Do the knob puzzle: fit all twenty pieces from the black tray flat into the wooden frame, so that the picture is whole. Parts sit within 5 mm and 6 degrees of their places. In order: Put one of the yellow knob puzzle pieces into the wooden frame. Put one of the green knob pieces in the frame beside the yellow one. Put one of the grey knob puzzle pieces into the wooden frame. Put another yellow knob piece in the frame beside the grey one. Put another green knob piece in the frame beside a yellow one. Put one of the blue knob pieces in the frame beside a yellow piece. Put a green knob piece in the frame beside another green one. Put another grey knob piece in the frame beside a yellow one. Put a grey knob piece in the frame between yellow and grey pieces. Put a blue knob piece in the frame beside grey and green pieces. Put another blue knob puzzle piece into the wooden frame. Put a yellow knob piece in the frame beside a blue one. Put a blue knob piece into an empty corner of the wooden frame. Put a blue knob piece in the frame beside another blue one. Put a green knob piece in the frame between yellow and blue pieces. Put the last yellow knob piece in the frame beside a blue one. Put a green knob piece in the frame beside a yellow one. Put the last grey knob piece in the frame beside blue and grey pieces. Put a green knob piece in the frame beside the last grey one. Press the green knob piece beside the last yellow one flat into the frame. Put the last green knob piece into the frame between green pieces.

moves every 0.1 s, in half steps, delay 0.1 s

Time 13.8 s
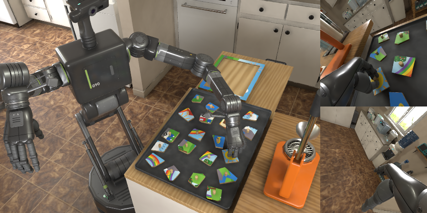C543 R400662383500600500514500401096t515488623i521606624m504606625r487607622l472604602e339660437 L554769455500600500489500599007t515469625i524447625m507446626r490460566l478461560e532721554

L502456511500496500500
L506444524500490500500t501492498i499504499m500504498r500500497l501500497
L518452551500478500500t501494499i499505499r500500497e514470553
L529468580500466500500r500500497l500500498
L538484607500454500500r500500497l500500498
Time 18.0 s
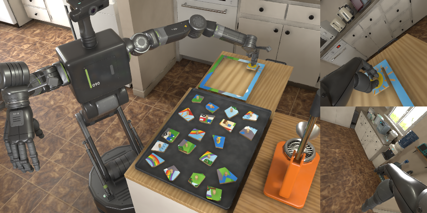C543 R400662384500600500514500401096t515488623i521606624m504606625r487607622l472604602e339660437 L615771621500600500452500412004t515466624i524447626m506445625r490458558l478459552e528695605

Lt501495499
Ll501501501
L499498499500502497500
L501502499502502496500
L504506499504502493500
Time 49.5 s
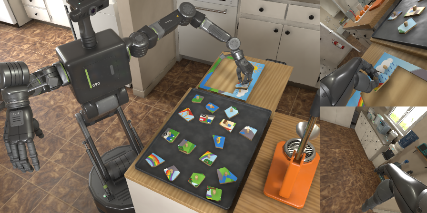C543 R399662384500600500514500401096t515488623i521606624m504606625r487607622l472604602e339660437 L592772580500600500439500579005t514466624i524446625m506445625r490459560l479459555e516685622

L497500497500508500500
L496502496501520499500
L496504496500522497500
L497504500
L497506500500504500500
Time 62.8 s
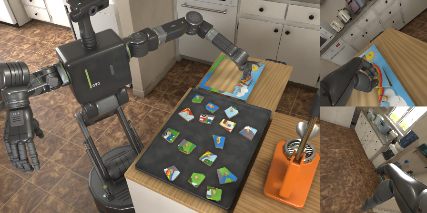C543 R400662384500600500514500401096t515488623i521606624m504606625r487607622l472604602e339660437 L598773591502600500450501414003t515464624i524442625m506449625r490458559l479460553e525693612

L497504500
L497504500
L499506501
L500506500
L503506500
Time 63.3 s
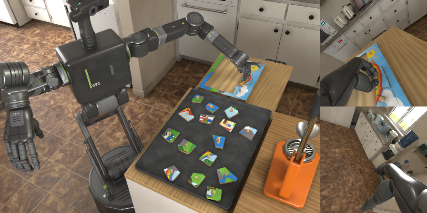C543 R400662384500600500514500401096t515488623i521606624m504606625r487607622l472604602e339660437 L598775591504600500455501411003t515464624i524442625m506449625r490458559l479460553e526694610

L501504499
L500502500
L499500499
hold
hold
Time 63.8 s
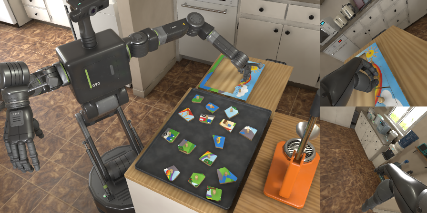C543 R400662384500600500514500401096t515488623i521606624m504606625r487607622l472604602e339660437 L599776591504600500455501411003t515464624i524442625m506449625r490458559l479460553e526694609

L499498499499500499500r500501501
L500500500t501498500i499502500
Lt500501500i500499500r500499500
Lt500501500m500499500r500499499
Lt500502500i500498500m500498500
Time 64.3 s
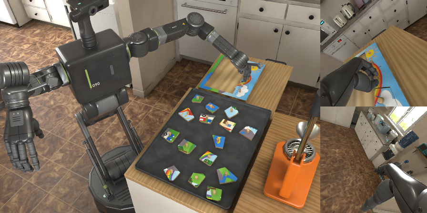C543 R399662384500600500514500401096t515488623i521606624m504606625r487607622l472604602e339660437 L599776591504600499455501411005t515465624i524441626m506449624r490458559l479460554e526694609

L499496499t500502500i500498500m500496500
L499486499t500504500i500496500m500495501
L497472497500502500500t500509500i500491500m500484501r500500502l500500502
L492454486500510500500t500507500i500493500m500487501l500502503
L485444470500524500500
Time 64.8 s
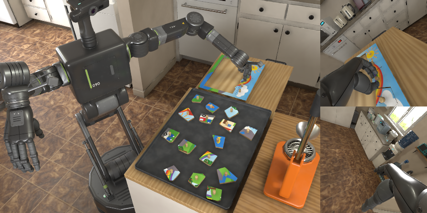C543 R400662384500600500514500401096t515488623i521606624m504606625r487607622l472604602e339660437 L599772590504600499453501412025t515473624i524433626m506434625r490458560l479460555e525693611

L474448440503546500500r500500502l501501503
L462460415504564502500
L452472399503578503500r500500502e479498528
L445478398501584504500r500500502l500500501e476502530
L441480402501586504500l500500501
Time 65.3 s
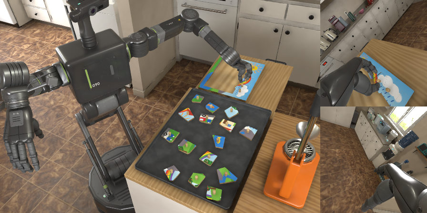C543 R399662384500600500514500401096t515488623i521606624m504606625r487607622l472604602e339660437 L590763573503600499417502444027t515474624i524432626m506432626r490458563l479461558e521692617

L435480405501588504500
L431484412500588503500r500501501l500499501
L426488419499586501500
L422494423499588501500
L419498428500588500500r500501501e484494515
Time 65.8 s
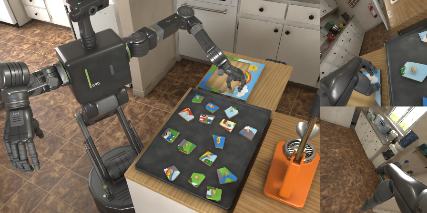C543 R399662384500600500514500401096t515488623i521606624m504606625r487607622l472604602e339660437 L573759550500600500401500517027t515474624i524432626m506432626r490459565l479461560e515691623

L416498434500586500500e487496512
L411498438499586501500e490496510
L406498443499586501500e493494507
L403500449499586501500
L400500454500586503500
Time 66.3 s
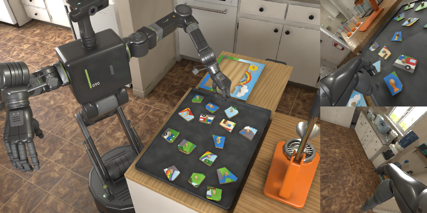C543 R399662384500600500514500401096t515488623i521606624m504606625r487607622l472604602e339660437 L548759534501600500446500584027t515474624i524432626m506432626r490460566l479461560e513689626

L394500457500588503500
L391500466500586503500
L386500470500586503500
L393504477500578503500e522512479
L407508483500566503500e522516479
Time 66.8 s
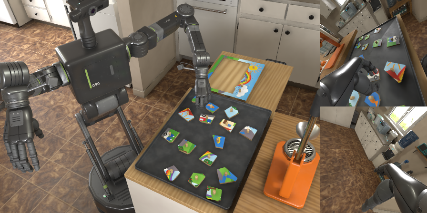C543 R399662384500600500514500401096t515488623i521606624m504606625r487607622l472604602e339660437 L524759526500600500511500599027t515474624i524432626m506432626r490460566l479461560e515688623

L435518490500546503500
L459526495500528503500
L480524497500514503500
L493516498
hold
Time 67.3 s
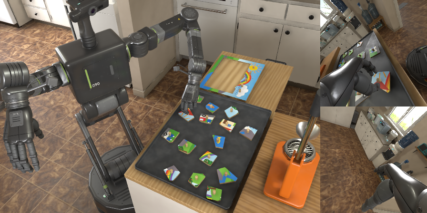C543 R399662383500600500514500401096t515488623i521606624m504606625r487607622l472604602e339660437 L512764524499600500540500592027t515474624i524432626m506432626r490460566l479461560e520691618

L500500500
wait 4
L500500500
hold
L500500500
hold
hold
L500506500500500497500t500495500i499506500m500506500
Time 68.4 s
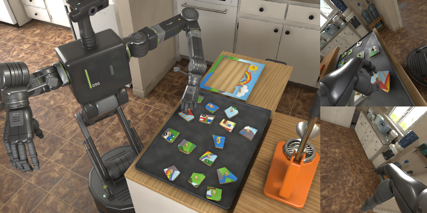C543 R399662384500600500514500401096t515488623i521606624m504606625r487607622l472604602e339660437 L512765524499600500540500592027t515474624i524432626m506432626r490460566l479461560e520691618

L499512501
L497518500t500495500i500506500m500506500
L497518500t500496500i500506500m500506500
L500514500t500496500i500506500m500506500
L500508500t500495500i500506500m500506500
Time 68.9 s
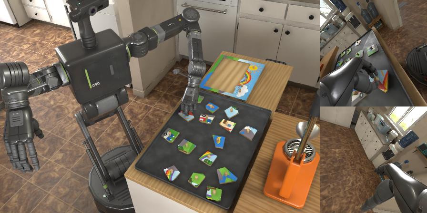C543 R399662384500600500514500401096t515488623i521606624m504606625r487607622l472604602e339660437 L511769524500600500540500592012t515468624i524441626m506441626r490460566l479461560e521691617

Lt500495500i500506500m500506500
Lt500499500i500506500m500501500
L500500500t501495498i499502499m500502498l500500499
L500498500t501492497i499502498m500503497r500500497l500500497
L500488500t501494498i499500498m500503498
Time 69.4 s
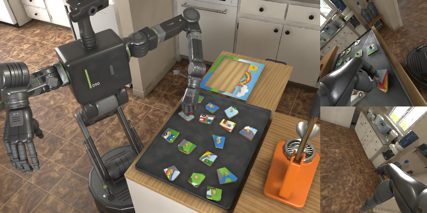C543 R399662384500600500514500401096t515488623i521606624m504606625r487607622l472604602e339660437 L512770524500600500540500592005t515465624i524446626m506444625r490460565l479461558e521691616

L500472503500498500500i500502499r500500497l501500497
L505456509500492500500t500496499r500500497
L515446519500480500500i499503499l500499498
L533454538500462500500
L551470560500442500500r499499499e429480567
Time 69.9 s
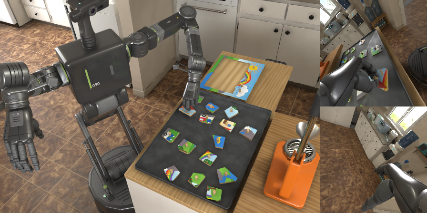C543 R399662383500600500514500401096t515488623i521606624m504606625r487607622l472604602e339660437 L515760528500600500527500596005t515465624i524445625m506444625r491460561l479460555e515688624

L564486577500428500500e416478571
L575494589500418500500e413476562
L585498596501414499500e418472553
L590500602501414499500e427484539
L594500606500416500500t499494499r500499499l500500499e435494531
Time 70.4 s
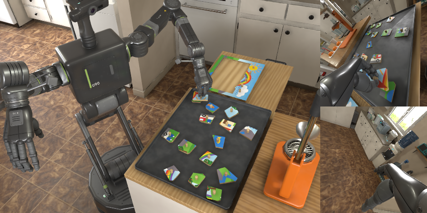C543 R399662384500600500514500401096t515488623i521606624m504606625r487607622l472604602e339660437 L535758551500600500459500591005t515465624i524445625m506444625r490459560l478460555e494683638

L593498608500420500500t499494498i499503499m500504499r500499498e447504525
L593500608501426499500l501499498e463510519
L594504609501430499500t500494498m500504498e477514511
L596508608501438499500r500499499e489516505
L597510609501442499500e504516499
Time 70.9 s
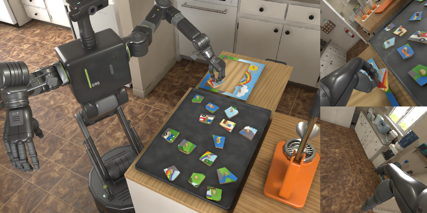C543 R399662384500600500514500401096t515488623i521606624m504606625r487607622l472604602e339660437 L556759575500600500416500554005t515464624i523445625m506444626r490458558l479459553e486684643

L597510606501448499500e513514496
L597510606503454500500e527512491
L596512608501462501500e534516487
L593510605500468500500
L593510605501472499500
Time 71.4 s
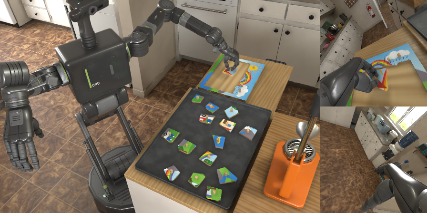C543 R399662384500600500514500401096t515488623i521606624m504606625r487607622l472604602e339660437 L582763606499600499401499513005t515464624i523445625m506444625r490457558l479458552e491688641

L593510602501478499500
L585516590501484499500e552530470
L571522573501490499500
L547530547
L526534522
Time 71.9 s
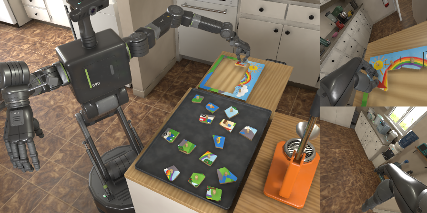C543 R400662384500600500514500401096t515488623i521606624m504606625r487607622l472604602e339660437 L601767626499600499400499500005t515464624i523445625m506444625r490457558l479458552e502694635

L510528505
L503514497t500495499i500503499m500503499
L500504497501500499500t499496499i500502499
Lr500501501l500501501
L500498497
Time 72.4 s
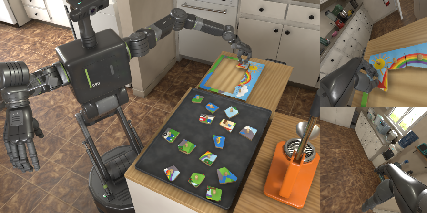C543 R399662384500600500514500401096t515488623i521606624m504606625r487607622l472604602e339660437 L603773628500600500400500500005t515465624i524445625m506444626r490458558l479459553e505697632

Lt500496499
hold
hold
hold
L499496496
hold
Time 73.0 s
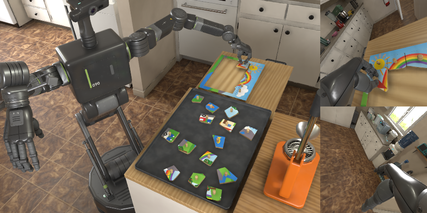C543 R399662384500600500514500401096t515488623i521606624m504606625r487607622l472604602e339660437 L603773628500600500400500500005t515465624i524445625m506444626r490459559l478459553e505697632

hold
hold
L497498497503502500500
L497500494510508502500
L499502496510510502500
L500504494507506502500
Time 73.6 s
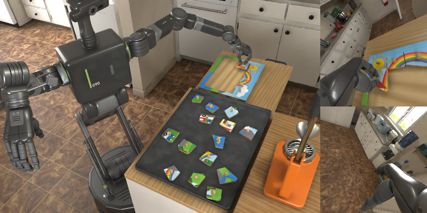C543 R399662384500600500514500401096t515488623i521606624m504606625r487607622l472604602e339660437 L602773628499600505400499504005t515465624i524445625m506444626r490459559l478459553e506696632

L499504499503502500500
L499506499
L500506500
L506504497
L507502496
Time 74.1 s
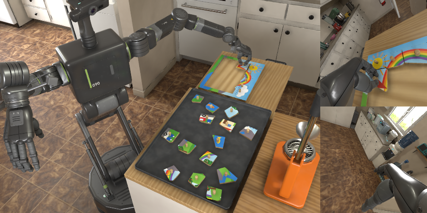C543 R399662384500600500514500401096t515488623i521606624m504606625r487607622l472604602e339660437 L603775628499600506400499505005t515465624i524445625m506444626r490459559l478459553e507697631

L504502496
L500502497
hold
hold
hold
L499498499t500497499i500501500m500502499
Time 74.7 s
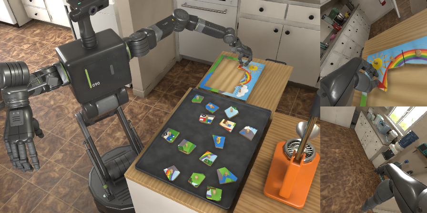C543 R399662384500600500514500401096t515488623i521606624m504606625r487607622l472604602e339660437 L604776628499600506400499505005t515465624i524445625m506444626r490459559l478459553e508697630

L499502499t500499500i500501500m500501500
Lt500501500i500499500m500499500
Lt500502500i500498500m500498500
Lt500502500i500497500m500497500
L500496497t500503500i500497500m500497500
L500486497t500507500i500491500m500492500r500500502l500500502
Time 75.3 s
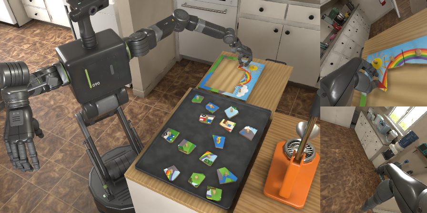C543 R399662384500600500514500401096t515488623i521606624m504606625r487607622l472604602e339660437 L604776628499600506400499505009t515467624i524443625m506442626r490459559l478459553e508698630

L499472496t500507500i500489500m500491500l500501504
L492454486500502500500i500492500
L485444470500506500500i500497500r500500502l501501503
L474450437497514500500l501501502
L460464405497520500500r500500502l500500502
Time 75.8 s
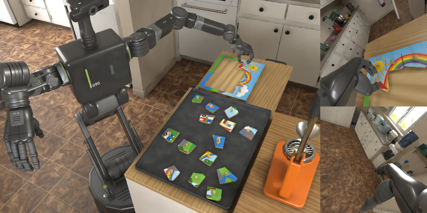C543 R399662384500600500514500401096t515488623i521606624m504606625r487607622l472604602e339660437 L602769625499600506400499507027t515474624i524432625m506432626r490459561l478461557e505694632

L450478380496522501500r500500502l500500501e478486515
L446484370496522501500r500500502e483492511
L445486365496520501500r500500502
L443486364496518501500
L443486364496516501500r500501501
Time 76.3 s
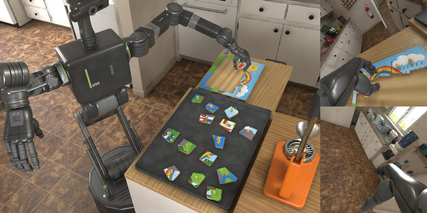C543 R399662384500600500514500401096t515488623i521606624m504606625r487607622l472604602e339660437 L589763594500600503403499525028t514475624i524432625m506432626r490459565l478461559e501690635

L443486364494512500500r500501501e520506486
L445486365497508500500e529512481
L445486365497506500500e538514473
L445490365e549512462
L443492364500500500500
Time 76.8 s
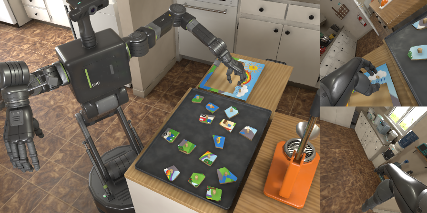C543 R399662384500600500514500401096t515488623i521606624m504606625r487607622l472604602e339660437 L576760563500600500406500533028t515475624i524432625m506432626r490460566l478461559e506691632

L445494365500496500500
L443498364500492500500
L445498365500490500500
L443498364500488500500
L443498364500484500500
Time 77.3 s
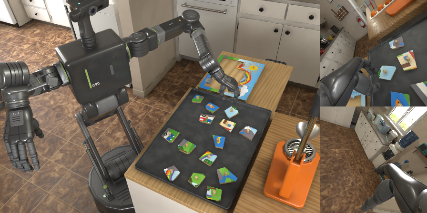C543 R399662384500600500514500401096t515488623i521606624m504606625r487607622l472604602e339660437 L562759529501600500404501529028t515475624i524432625m506432626r490460566l478461559e524693613

L443498364500480500500
L443498367500478500500e549504339
L443498367500474500500e533502331
L443496367500472500500e515502326
L442498368500468500500e495508326
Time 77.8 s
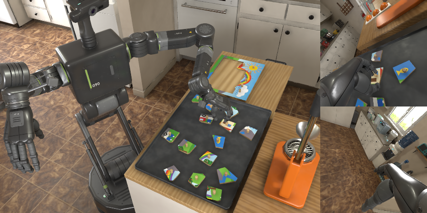C543 R400662383500600500514500401096t515488623i521606624m504606625r487607622l472604602e339660437 L547759492501600500400501509028t515475624i524432625m506432626r490460566l478461559e538695566

L442498368500466500500e477512327
L443498370500464500500e460514335
L450502385500466500500e449514356
L456506404500470500500
L471518440499480499500
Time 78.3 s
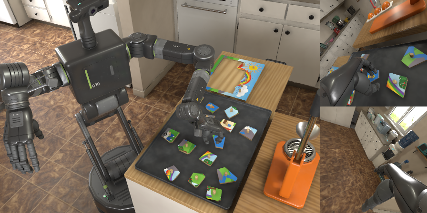C543 R399662383500600500514500401096t515488623i521606624m504606625r487607622l472604602e339660437 L533760460500600501402500479028t515475624i524432625m506432626r490460566l478461559e528698528

L484524466497488500500
L496520487
L500512497
L500504503
L500502503500500500500
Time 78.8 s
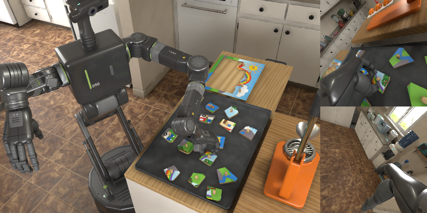C543 R399662383500600500514500401096t515488623i521606624m504606625r487607622l472604602e339660437 L530764453500600500404500472028t515475624i524432625m506432626r490460566l478461559e524701522

hold
hold
hold
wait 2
L500498506
L501498507
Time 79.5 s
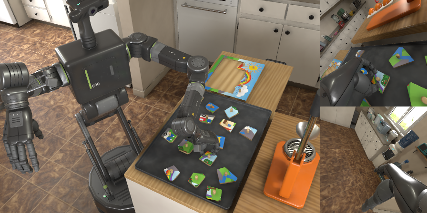C543 R399662383500600500514500401096t515488623i521606624m504606625r487607622l472604602e339660437 L530765453500600500404500472028t515475624i524432625m506432626r490460566l478461559e524702522

hold
hold
hold
L501506501t500496500i500503500m500505499
L501514501t500494500i500505500m500506499
L501518501m500506500
